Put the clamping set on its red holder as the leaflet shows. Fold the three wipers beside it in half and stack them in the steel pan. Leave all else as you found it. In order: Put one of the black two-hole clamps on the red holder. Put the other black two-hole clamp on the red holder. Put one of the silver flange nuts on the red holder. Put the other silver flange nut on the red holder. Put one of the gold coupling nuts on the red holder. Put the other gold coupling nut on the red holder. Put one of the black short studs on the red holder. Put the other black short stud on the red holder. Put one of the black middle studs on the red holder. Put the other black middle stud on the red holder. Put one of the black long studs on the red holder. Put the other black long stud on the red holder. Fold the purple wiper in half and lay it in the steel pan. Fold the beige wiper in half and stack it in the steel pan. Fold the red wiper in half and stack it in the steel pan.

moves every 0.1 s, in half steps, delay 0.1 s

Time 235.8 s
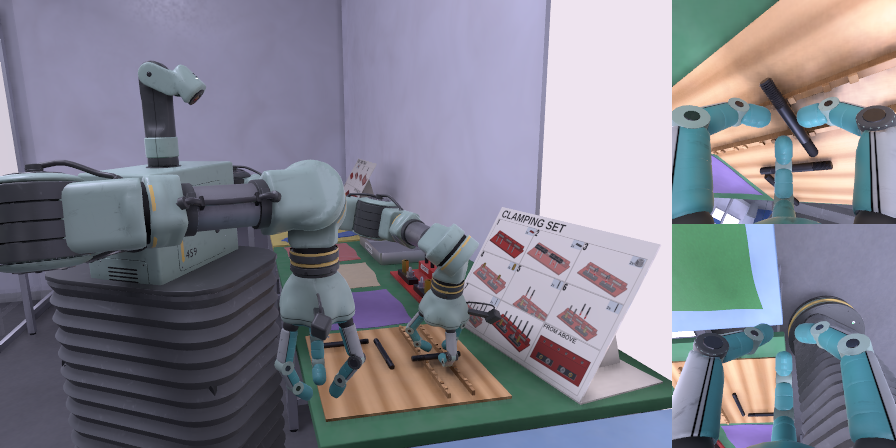C511 R492582395501600500409500541025t500479647i518511647m482510647e426522369 L548616480496597525516526405027t500522633i519489632m481489632e520555529

L497508505
hold
L498502504
L498500504
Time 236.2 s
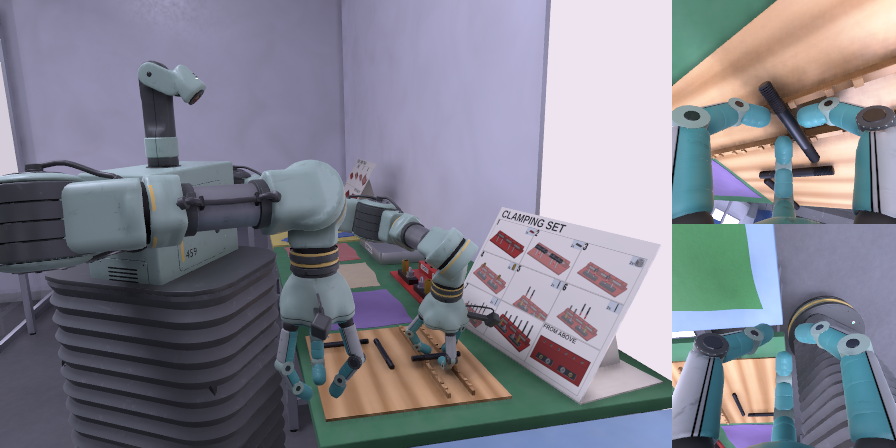C511 R492582395501600500409500541025t500479647i518511647m482510647e426522369 L548618480496597525516526405027t500522633i519489632m481489632e520556530

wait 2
Li500500501
L498498504502500501500
Lt500498499i497502499m503502499
L497496501504500502500t500495498i494504496m506504497
L497496501506500501500t500500501i499500499m499500500
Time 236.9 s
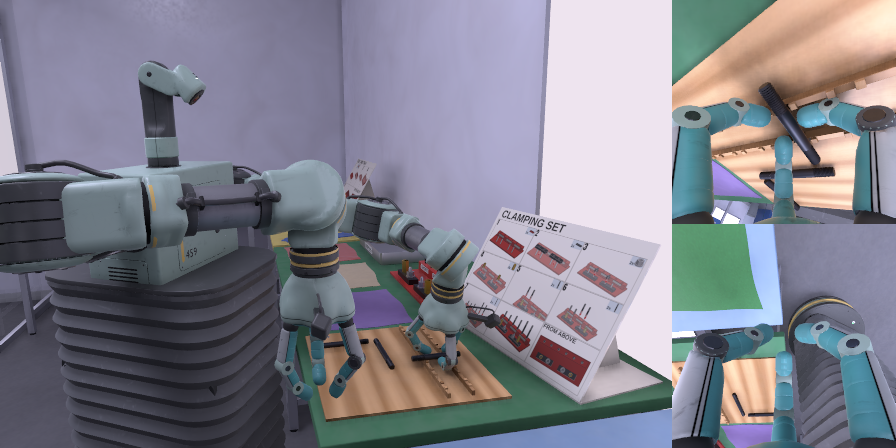C511 R492582395501600500409500541025t500479647i518511647m482510647e426522369 L548618481496596526516526405027t500522632i519489633m482489632e520557529

L497496501508500502500t500500501i501500500m499499501
L497496501509500500500t500502501
L496498503508500502500i501501501
L496498503
